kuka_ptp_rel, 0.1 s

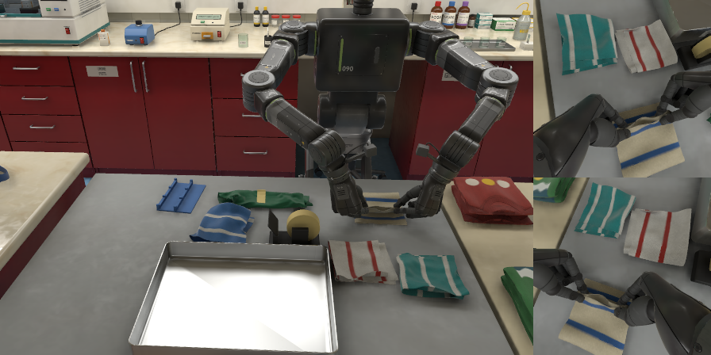R joints 79 21 -90 61 100 -62 54, 555 -31 832, -53 53 -67, 78 0 -62, 0, tips 14 38 125, 17 52 126, 7 45 63, -10 43 56, -22 42 51. L joints 81 25 -94 62 104 -60 51, 555 58 833, -53 -53 -67, -78 0 62, 0, tips 16 -40 125, 18 -53 126, 6 -45 62, -10 -43 56, -22 -42 51. Torso joints 276. Base. Camera 1567 -259 1520, -86 -3 -51, -3 100 0

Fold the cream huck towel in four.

R: PTP_REL {A1 -0.01, A2 -0.09, A3 0.03, A4 -0.20, A5 0.03, A6 -0.03, A7 -0.12}
L: PTP_REL {A1 -0.02, A2 -0.14, A3 0.02, A4 -0.28, A5 0.08, A6 -0.14, A7 0.08}
